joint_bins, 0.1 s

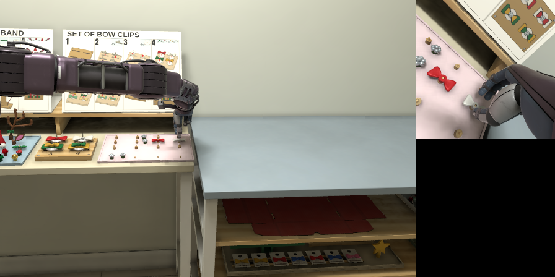R joints 78 46 -101 52 117 -37 -35, 625 -318 43, 0 0 -100, 89 45 0, 21, tips 13 23 104, 20 56 105, 5 57 105, -8 34 56, -18 33 50. Torso joints 613. Base. Camera -618 -817 578, 88 28 -38, 31 -95 3

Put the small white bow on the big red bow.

125 127 129 126 128 129 126 66 128 128 128 128 128 128 128 128 128 128 128 128 128 128 128 128 128 128 128
